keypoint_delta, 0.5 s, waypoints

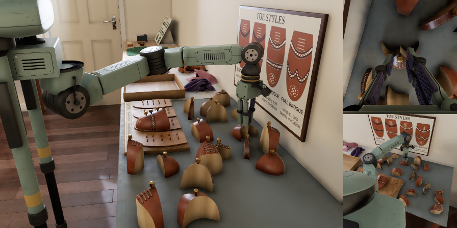R 274 440 984, 0 100 0, -81 0 -58, 26. Base. Camera 1312, -1 39 92, 100 1 0

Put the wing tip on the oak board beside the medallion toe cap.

R500500500479500485521500515
